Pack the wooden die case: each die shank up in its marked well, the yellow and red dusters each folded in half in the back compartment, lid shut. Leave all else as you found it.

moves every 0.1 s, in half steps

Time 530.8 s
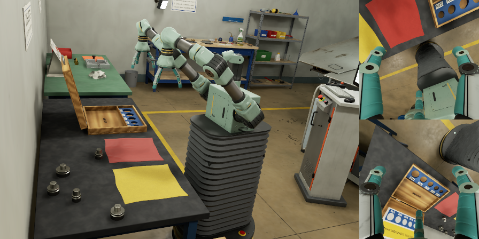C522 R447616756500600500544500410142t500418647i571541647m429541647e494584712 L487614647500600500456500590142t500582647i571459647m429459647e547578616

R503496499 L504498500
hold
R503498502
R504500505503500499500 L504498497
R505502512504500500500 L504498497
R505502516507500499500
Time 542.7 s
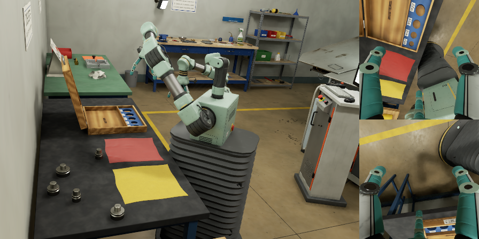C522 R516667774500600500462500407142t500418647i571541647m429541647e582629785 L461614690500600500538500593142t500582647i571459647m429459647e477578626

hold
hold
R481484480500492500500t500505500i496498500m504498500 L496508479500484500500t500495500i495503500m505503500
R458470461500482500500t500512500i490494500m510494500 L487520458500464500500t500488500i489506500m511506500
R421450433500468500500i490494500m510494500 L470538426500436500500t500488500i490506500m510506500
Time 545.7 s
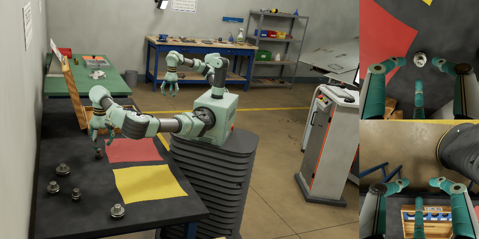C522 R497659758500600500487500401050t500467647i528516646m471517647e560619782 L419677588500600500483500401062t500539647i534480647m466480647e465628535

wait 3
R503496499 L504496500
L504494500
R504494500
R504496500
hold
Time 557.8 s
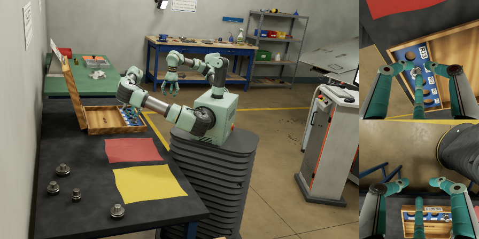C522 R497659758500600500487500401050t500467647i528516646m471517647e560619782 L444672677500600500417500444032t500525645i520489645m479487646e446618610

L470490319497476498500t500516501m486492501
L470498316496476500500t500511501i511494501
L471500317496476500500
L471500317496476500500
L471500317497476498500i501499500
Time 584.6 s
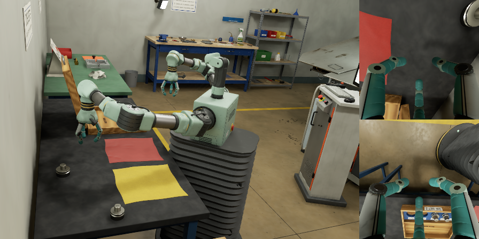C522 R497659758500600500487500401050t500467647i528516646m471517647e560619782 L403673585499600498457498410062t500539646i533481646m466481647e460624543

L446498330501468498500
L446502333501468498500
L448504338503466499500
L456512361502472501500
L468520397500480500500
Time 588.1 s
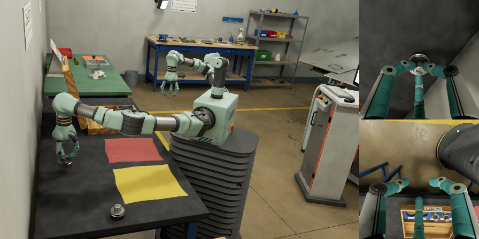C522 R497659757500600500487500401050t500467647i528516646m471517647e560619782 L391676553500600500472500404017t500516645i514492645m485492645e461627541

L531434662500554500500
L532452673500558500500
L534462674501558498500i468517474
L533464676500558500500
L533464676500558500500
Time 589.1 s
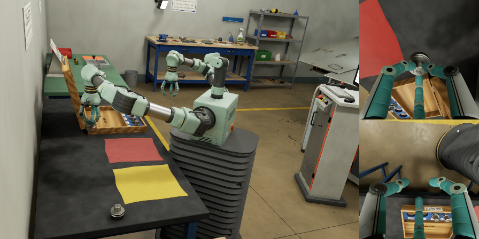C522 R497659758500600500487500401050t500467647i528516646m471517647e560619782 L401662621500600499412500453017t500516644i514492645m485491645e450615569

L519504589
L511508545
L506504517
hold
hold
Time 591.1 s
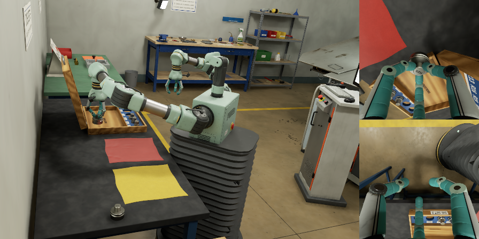C522 R507658771501600501480501402050t500467647i528516646m471517647e573619793 L404664651500600501406500466017t500516645i514492645m485492645e445616596

B512443444
B511447448
B509457458
L500494484503500499500 B506473473
hold
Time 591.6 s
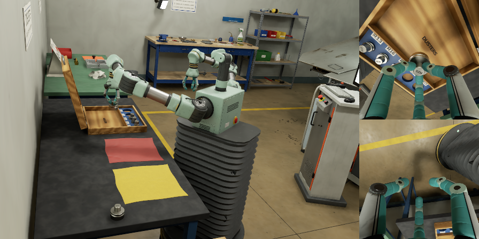C522 R535659805500600499465499407050t500467647i528516646m471517647e602619812 L415664702499600499402499482017t500516645i514492645m485492645e445616637

hold
hold
hold
hold
hold
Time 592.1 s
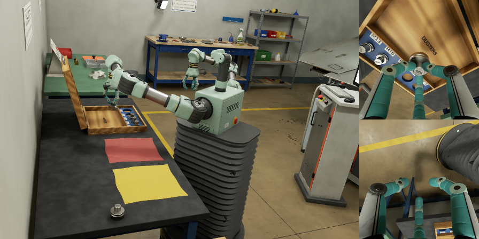C522 R534659803500600500464500407050t500467647i528516646m471517647e602619812 L414664701500600500402500482017t500516645i514492645m485492645e444616638

hold
hold
hold
L500494496
hold
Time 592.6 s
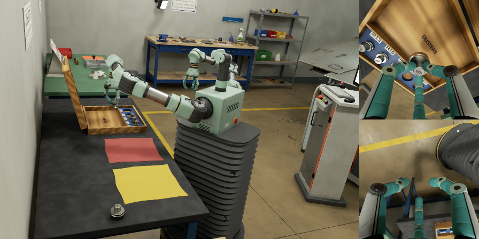C522 R535659803500600500464500407050t500467647i528516646m471517647e602619813 L414664701500600500402500482017t500516645i514492645m485492645e445616638

hold
hold
L511498517
L520504538
L535514577
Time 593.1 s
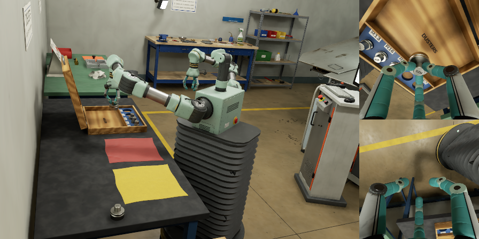C522 R535659803500600500464500407050t500467647i528516646m471517647e602619813 L415664704500600500402500482017t500516645i514492645m485492645e444616640

L548520607
L558526631m535519471
L561530641
L562532640
L557536628
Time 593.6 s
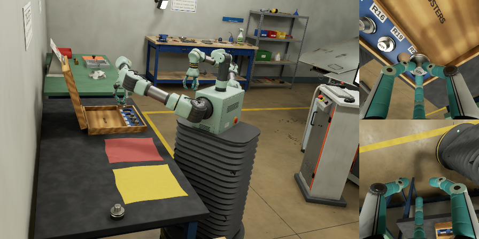C522 R535659804500600500464500407050t500467647i528516646m471517647e602619813 L424671728500600500402500483017t500516645i514492645m485491645e447619662

L545536596
L530534560
L516522529
hold
hold
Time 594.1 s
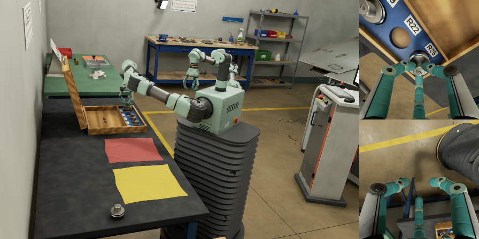C522 R535659804500600500464500407050t500467647i528516646m471517647e602619813 L430678742500600500402500482017t500516645i514492645m485491645e451624674

hold
hold
hold
L501498494
L499502493
L498506492
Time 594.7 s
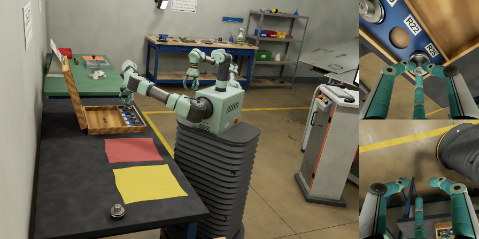C522 R535659804500600500464500407050t500467647i528516646m471517647e602619813 L430678742500600500402500482017t500516645i514492645m485491645e450624674

L499508493
L500508496
L502508497
L502508497
L502508497t499476485i466516472
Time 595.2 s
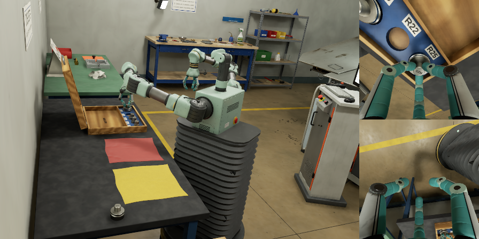C522 R535659804500600500464500407050t500467647i528516646m471517647e602619813 L430681742500600500402500483017t500516645i514492645m485491645e450626674

L502508497
L502508497
hold
hold
L502498497
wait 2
L502500497t500487494i481509489m520510488
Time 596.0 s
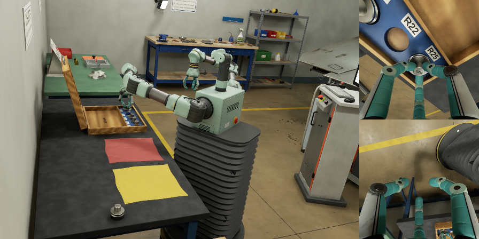C522 R535659804500600500464500407050t500467647i528516646m471517647e602619813 L430683742500600500402500482017t500516645i514492644m485492645e449627674

L502494497t500501500i499500500m501500500
L502472492t500502500i501499500m499499500
L503448481500498500500t500502500i502499500m498499500
L506422444500490500500t500503499i503498499m498499499
L512412399500480500500t500508501i508496501m493496500
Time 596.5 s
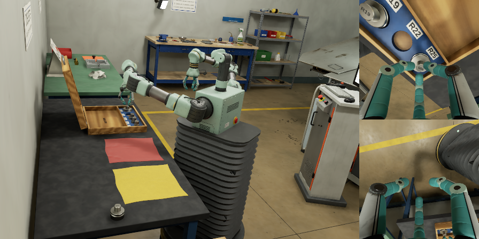C522 R535659804500600500464500407050t500467647i528516646m471517647e602619813 L430675738500600500402500480024t500520645i516490644m482490646e449623671

L517422358500472500500t500512501i511494501m490494500
L519436334500466500500t500511502i510494502m491494501
L519450321500464500500i507496501
L520456319498464499500
L521458317499464497500t500502500
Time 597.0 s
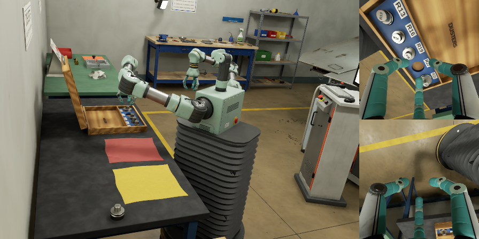C522 R535659804500600500464500407050t500467647i528516646m471517647e602619813 L434663706499600501409499458048t500532647i528484646m472484646e444616640

L523460318499464497500
L521462322499462497500
L521470331498462499500
L516486365498470499500
L512502404
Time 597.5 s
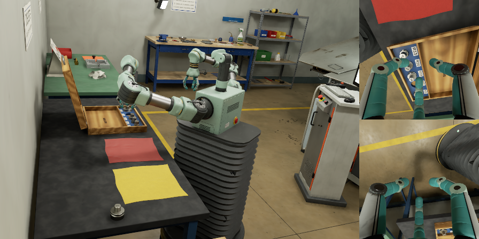C522 R535659803500600500464500407050t500467647i528516646m471517647e602619813 L438658674499600501421500438049t500533647i528484646m472484646e449617608

L507508447498492499500
hold
L502502492
hold
hold
B500500501
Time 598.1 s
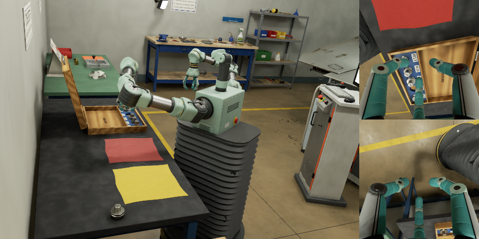C522 R535659804500600500464500407050t500467647i528516646m471517647e602619813 L439659669500600500423500436049t500533647i528484646m472484646e451618602

B497503506
B493509517
B488515530
B482521543
B477527554
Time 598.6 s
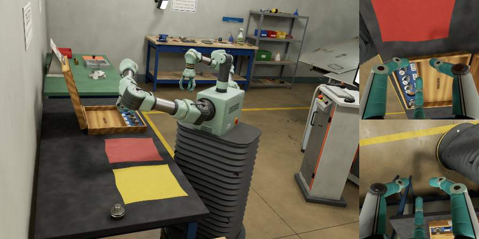C522 R526659794500600499471499404050t500467647i528516646m471517647e592619808 L440659653500600499428499431049t500533647i528484646m472484646e457619586

B472532564
B469535572
B466537578
B465539581
B464540583
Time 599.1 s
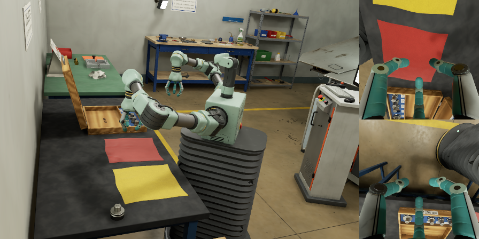C522 R501659755500600500496500400050t500467647i528516646m471517647e562619785 L454659597500600500447500415049t500533647i528484646m472484646e487618537

B464540583
B465538581
B467536575
B471533568
B475529559
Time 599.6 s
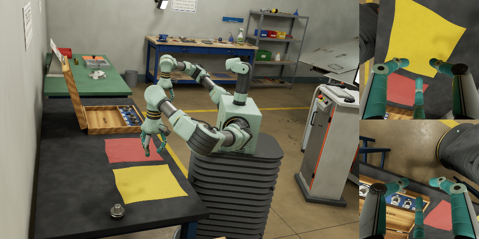C522 R487658708500600500524500403050t500467647i528516646m471517647e537619754 L484659542500600500472500404049t500533647i528484646m472484646e532618495

B480524549
B484518537
B490512524
B495506512
B500505508
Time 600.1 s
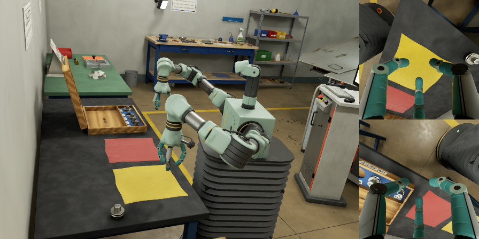C522 R485658687500600500535500406050t500467647i528516646m471517647e529619738 L501659522499600500484500401049t500533647i528484646m472484646e554618480

B503509515
B505517528
B506526541
B507534553
B508540563
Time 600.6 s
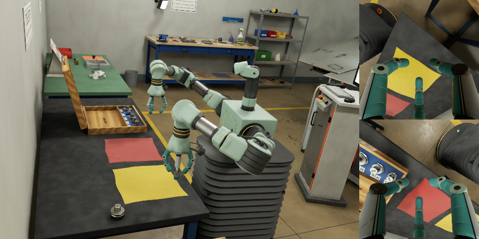C522 R476659665500600500545499411050t500467647i528516646m471517647e514619720 L510659503500600499495499400049t500533647i528484646m472484646e568619466

B509545571
B510549577
B510551581
B509552583
B509552583
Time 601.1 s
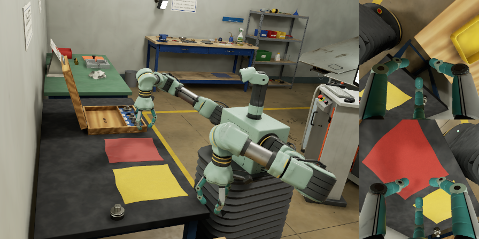C522 R466659606501600500567500426050t500467647i528516646m471517647e489619670 L542659459500600500522500402049t500533647i528484646m472484646e608618439

B509551580
B509548575
B509543569
B508538560
B507531550
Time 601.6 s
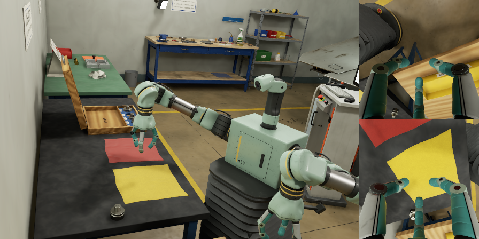C522 R473659549500600501584500445050t500467647i528516646m471517647e478619617 L584659426500600500546500411049t500533647i528484646m472484646e651618424

B505524538
B504516526
B502508512
hold
hold
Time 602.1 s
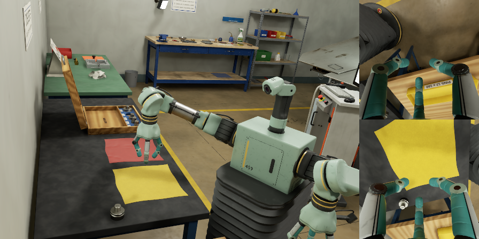C522 R478659532500600500588500452050t500467647i528516646m471517647e477619600 L598659418500600500553500415049t500533647i528484646m472484646e665618422

hold
hold
hold
R493504476500502500500t500494500i506503500m495503500
R481512448500506500500
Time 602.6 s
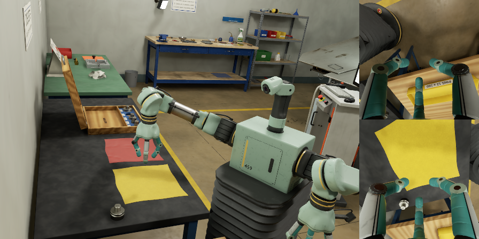C522 R477659532500600500588500452051t500466647i529517646m471517647e477619600 L598659419500600500553500415049t500533647i528484646m472484646e665618422

R463526406500512500500i505503500
R450536372500516500500
R441544346499518502500
R437546337499520502500
R437548337499520502500
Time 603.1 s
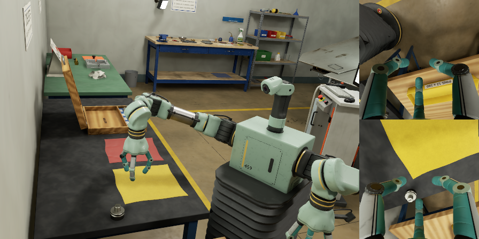C522 R468666507501600501582500443062t500461647i534519647m466519647e475620576 L597659419500600500553500415049t500533647i528484646m472484646e665618422

R441550346499522502500
R454552381
R470548419498510503500
R484534459
hold
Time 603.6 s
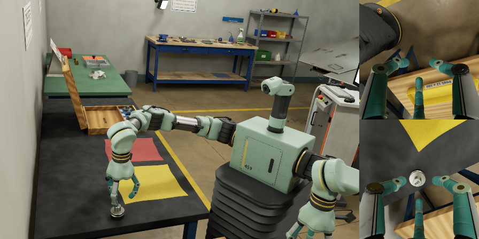C522 R459676484500600501576500436062t500461647i534519647m466519647e479625551 L598659419500600500553500415049t500533647i528484646m472484646e665618422

hold
hold
hold
hold
R498506503t500508500i493496500m507496500
R497518505t500512500i490494500m511494500
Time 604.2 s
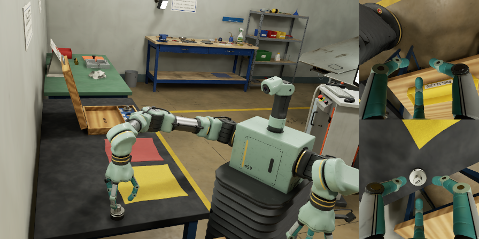C522 R459677483500600500576500435060t500463647i533519647m467519647e479626551 L598659419500600500553500415049t500533647i528484646m472484646e666618422

R496532507t500512500i490494500m511494500
R497542505t500512500i489494500m511494500
R497540505t500512500i489494500m511493500
R498532503t500508500i490494500m509494500
R501518503t500508497i490494496m511494495
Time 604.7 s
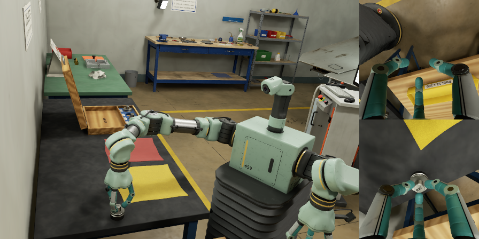C522 R458684484500600500576500435023t500481647i517510647m483509647e478630552 L597659419500600500553500415049t500533647i528484646m472484646e666618422

Rt500517491i479488487m521488486
Rt500518490i478488485m521488485
Rt500514493i483491489m516491490
Rt500516492i479489487m520489488
Rt500518490i478488485m521488486
Ri477487485m522488485
hold
Rt500519490m522487485
R501494503i476486484m523487485
R502474505t500522487i473485480m526485481
R497452514500494500500t500521488i474485481m525486482
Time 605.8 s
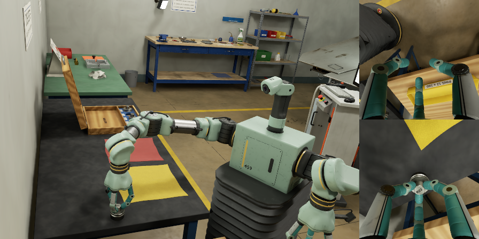C522 R458685484500600501576500436017t500484645i515509645m486508645e477631552 L597659419500600500553500415049t500533647i528484646m472484646e666618422

R486426545500478500500t500520488i475485482m524486483
R474414584500458500500t500523487i472483479m528485480
R462420623500440500500t500525484i469482475m531483476
R454436648498426499500t500527483i467481473m532482474
R449452662500422500500
